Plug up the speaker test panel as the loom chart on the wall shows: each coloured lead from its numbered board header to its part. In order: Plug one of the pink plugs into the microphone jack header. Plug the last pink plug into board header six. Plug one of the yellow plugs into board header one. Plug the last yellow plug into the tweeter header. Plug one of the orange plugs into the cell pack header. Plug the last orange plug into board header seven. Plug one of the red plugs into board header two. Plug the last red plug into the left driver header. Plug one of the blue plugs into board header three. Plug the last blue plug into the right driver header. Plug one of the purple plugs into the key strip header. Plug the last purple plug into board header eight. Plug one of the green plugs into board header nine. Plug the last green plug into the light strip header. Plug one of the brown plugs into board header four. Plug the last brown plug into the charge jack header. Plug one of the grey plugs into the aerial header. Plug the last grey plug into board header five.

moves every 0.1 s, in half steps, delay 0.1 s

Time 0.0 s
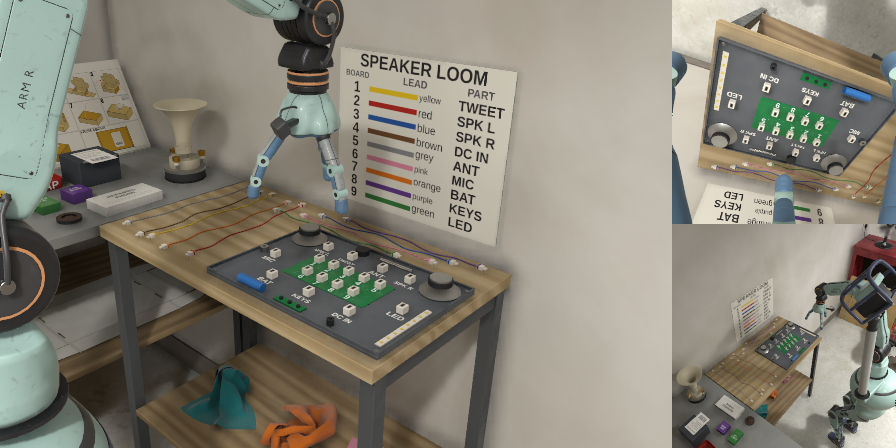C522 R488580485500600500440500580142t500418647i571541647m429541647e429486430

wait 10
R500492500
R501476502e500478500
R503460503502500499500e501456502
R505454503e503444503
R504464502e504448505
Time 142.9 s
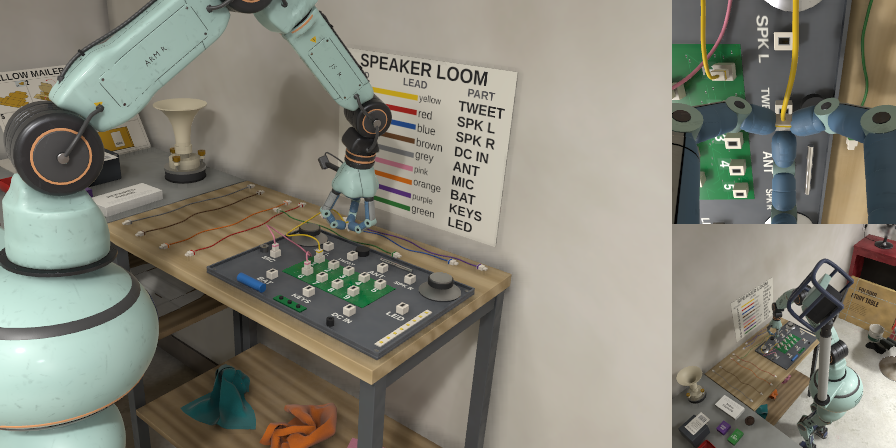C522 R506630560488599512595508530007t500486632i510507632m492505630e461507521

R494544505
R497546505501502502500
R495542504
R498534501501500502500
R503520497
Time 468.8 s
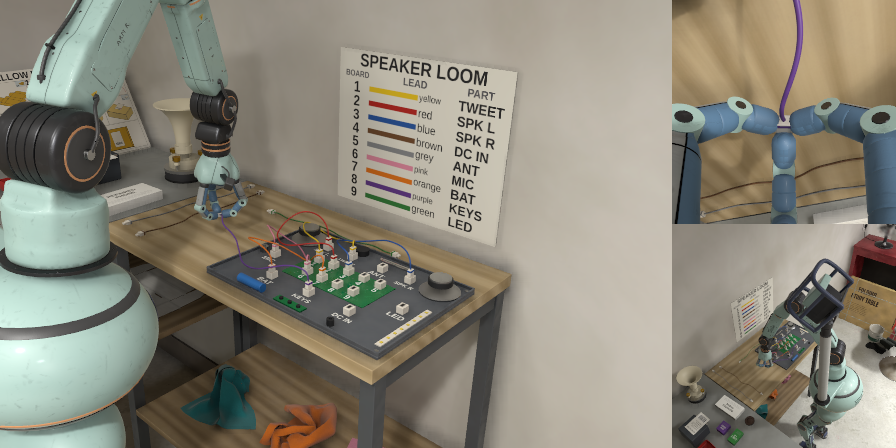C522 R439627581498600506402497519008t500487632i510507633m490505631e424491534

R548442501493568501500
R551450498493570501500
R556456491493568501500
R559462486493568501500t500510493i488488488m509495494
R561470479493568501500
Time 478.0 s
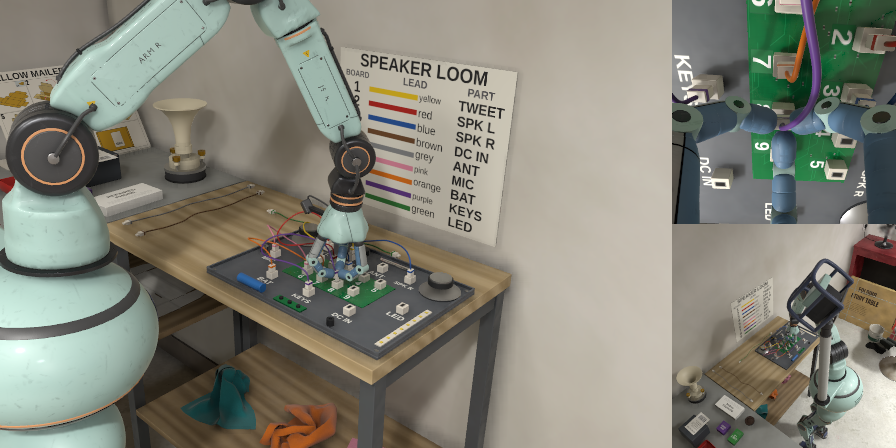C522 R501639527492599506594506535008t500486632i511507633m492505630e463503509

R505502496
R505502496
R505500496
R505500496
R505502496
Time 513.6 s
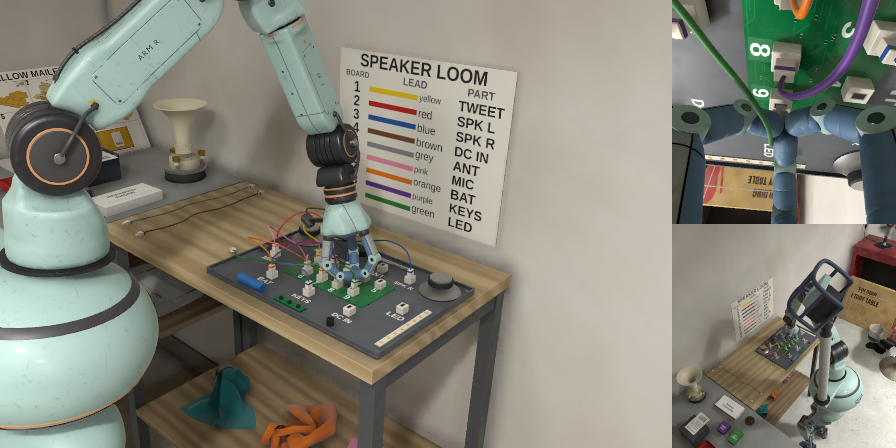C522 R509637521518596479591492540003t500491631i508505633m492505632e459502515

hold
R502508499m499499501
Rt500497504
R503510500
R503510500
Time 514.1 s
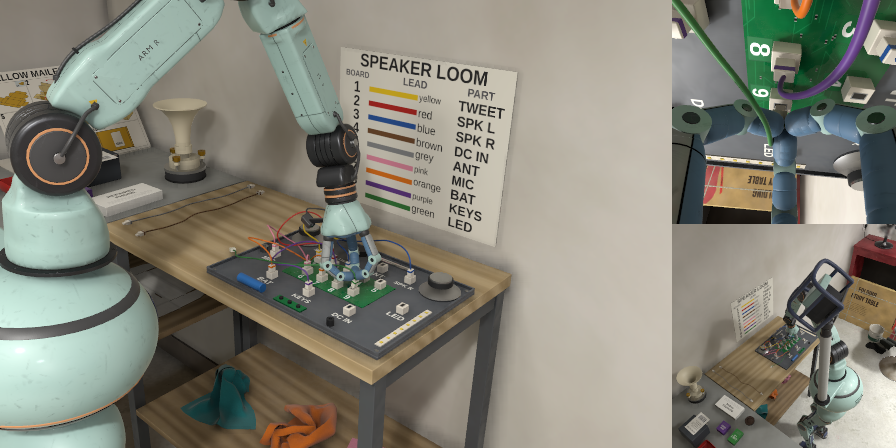C522 R509637521518596479591492540003t500491632i508505633m492506632e459502515

R502510499t500496505
Rm500498501
Rt500499501
Rm502497501
Rt500500499m502497500
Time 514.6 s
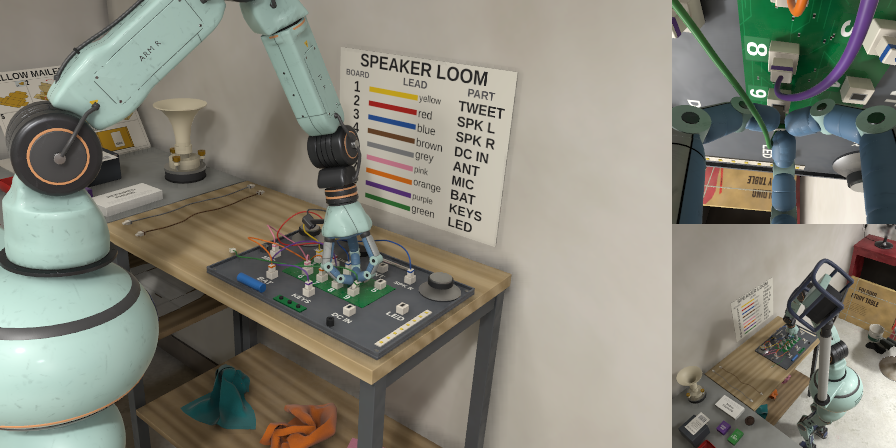C522 R509637521518596479591492540007t500488636i508505633m489506633e459502515

Rt500501499m503497500
Rt500501498
Rt500502498m503497500
Rm503497500
Rt500501499m504496500
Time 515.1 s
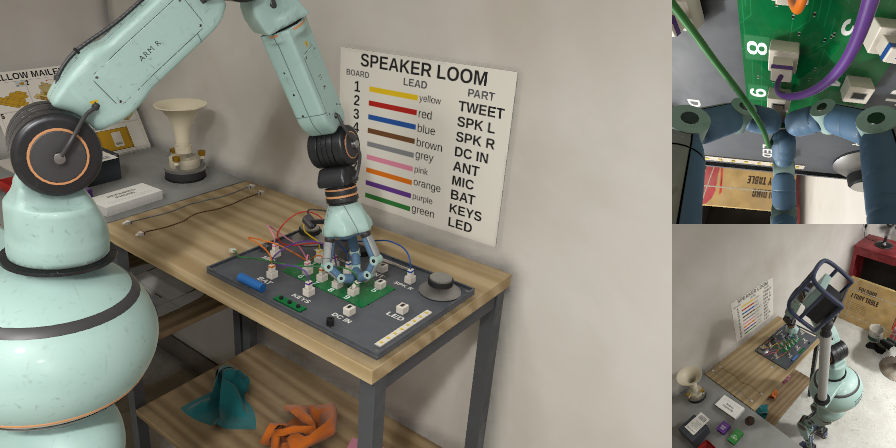C522 R510637521518596479591492540005t500490633i508505633m490506633e460502515

Rm504496499
hold
hold
hold
R497508500
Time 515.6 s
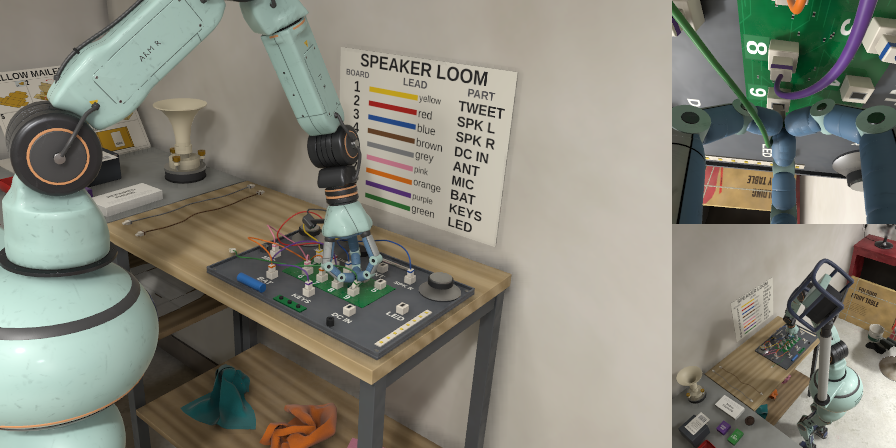C522 R510637521518596479591492540004t500490633i508505633m491505633e459502515

R494508500
R493508501
R491508502
hold
Rt500501500
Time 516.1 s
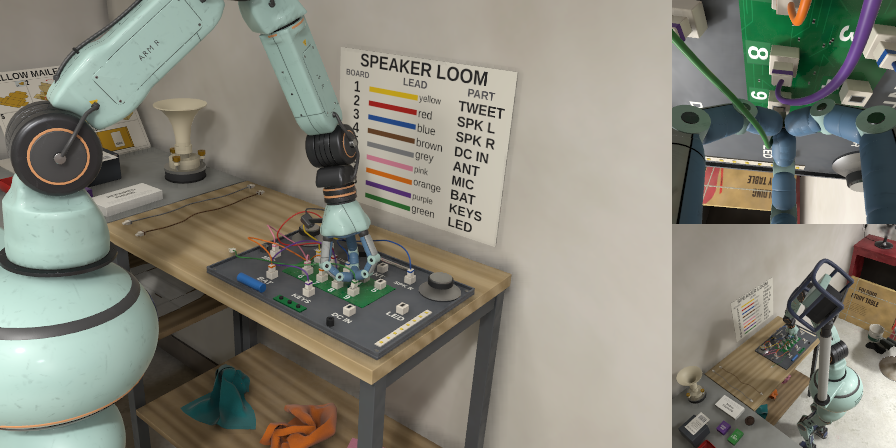C522 R508637521518596479591492540004t500490633i508505633m492505632e459502516

Rm503497500
hold
hold
R499510498
Rm502498501
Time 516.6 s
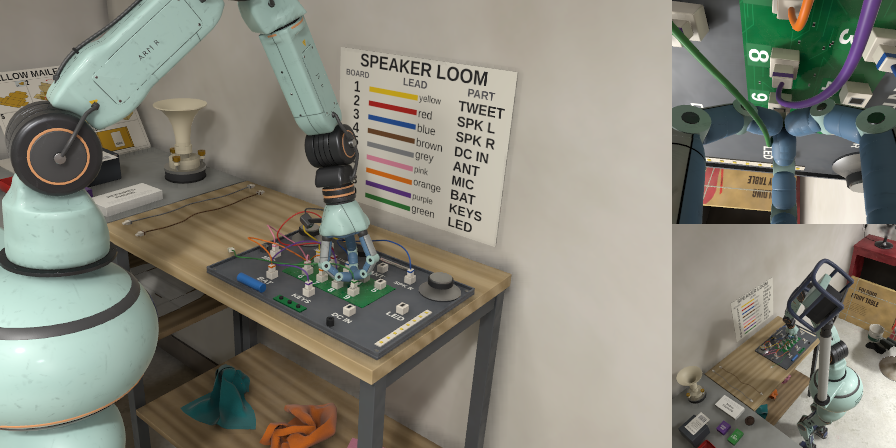C522 R508637521518596479591492540003t500490633i508505633m492505632e459502516

R500512497
hold
R500512497m501498502
hold
hold
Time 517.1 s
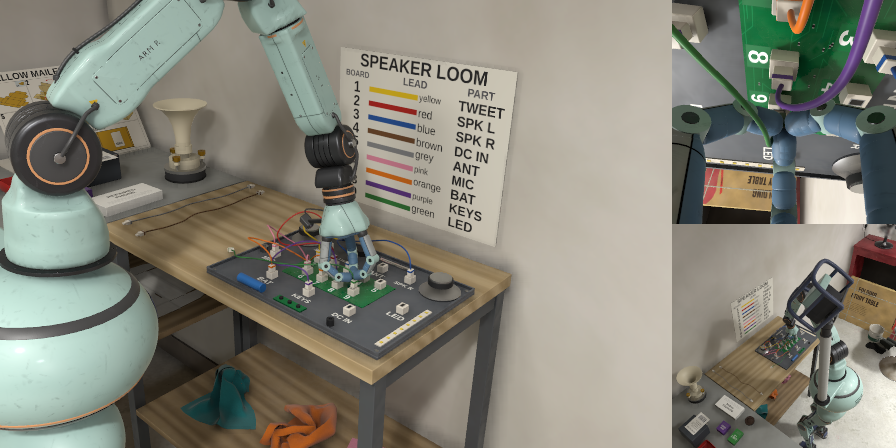C522 R508638522518596479591492540003t500490633i508505633m492505631e459502516

hold
R500514497m500498503
hold
R500512497m499499503
R500512497
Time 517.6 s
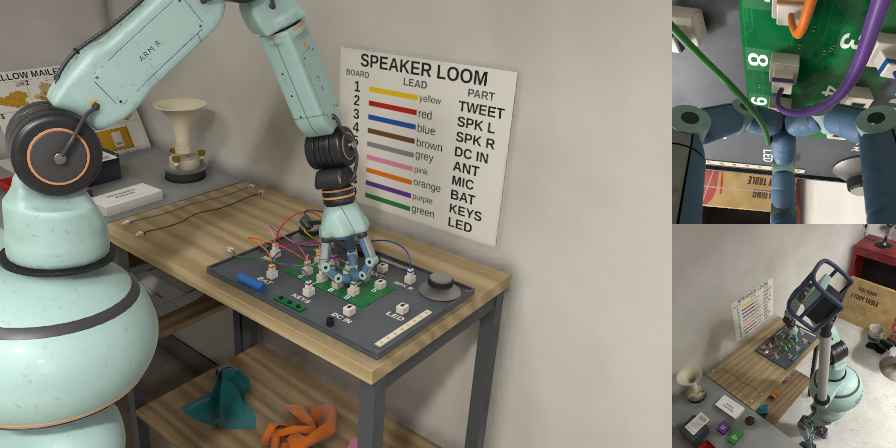C522 R508638522518596479591492540003t500490633i508505633m493504632e459503516

Rm498500503
Rt500502499
Rm498500504
Rm497500504
Rt500495499i505503500m492504504
R502508499t500489499i509505500m485507504
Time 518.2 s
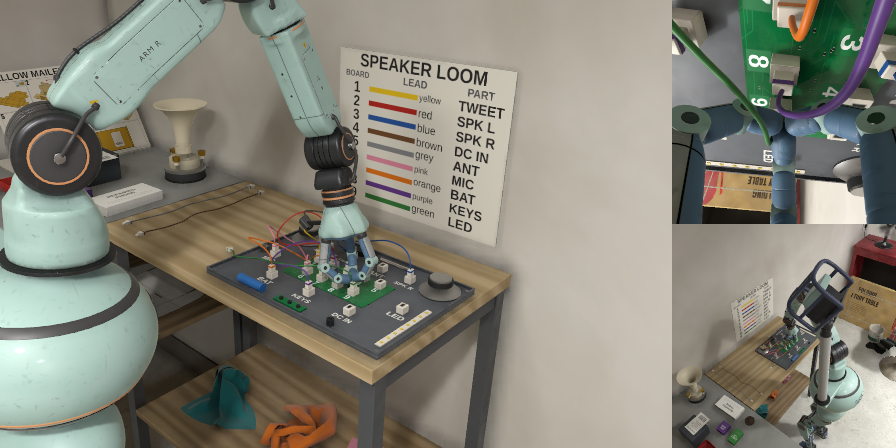C522 R508639521518596479591492540004t500489632i509505633m493504631e459503516

R501504502500500500500t500488500i509505500m483509505
R501500502t500493500m483509505
Rt500499501m492505502
R500496500m502500498
R500492500m506498498
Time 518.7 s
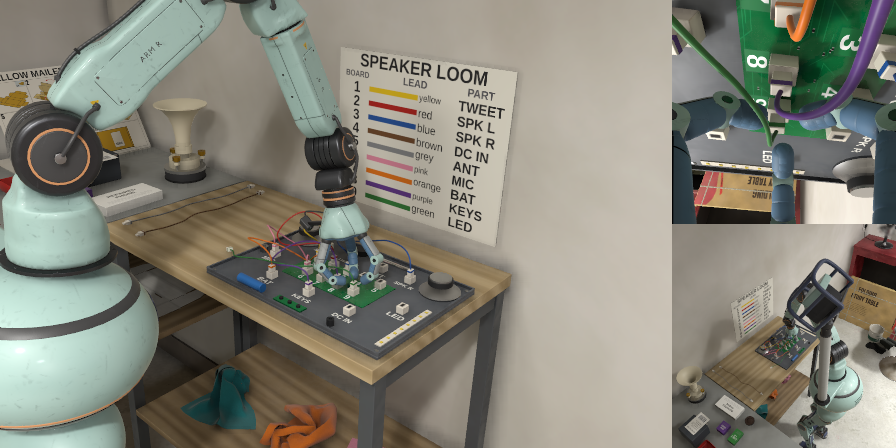C522 R508638522518596479591492540030t500479633i518510633m477513635e459503516

R500484500
R500474500m503498499
R500462500500494500500
R497452500500486500500
R487444506501468502500
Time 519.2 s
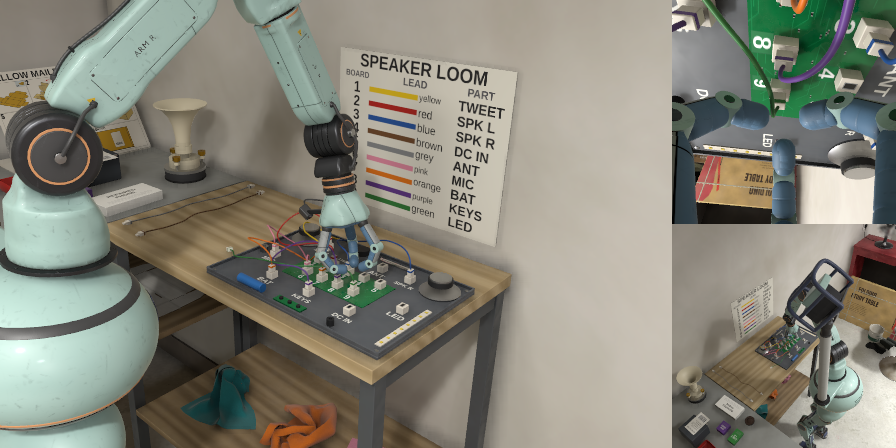C522 R508630522519596480589492544026t500480633i518510633m482510633e454497514

R475440517503450503500
R460450527503438503500
R449466536501434504500
R443478541502432506500
R442488543502434506500
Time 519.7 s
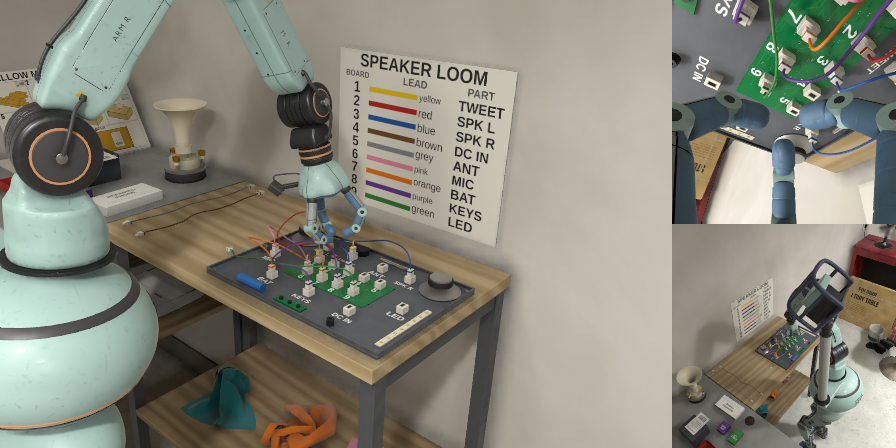C522 R497618530523597495551492586025t500480633i518510633m482510633e441485509

R440494541500434506500
R440498544500434506500
R440500544500432506500
R440502544500432506500
R440502544498432507500
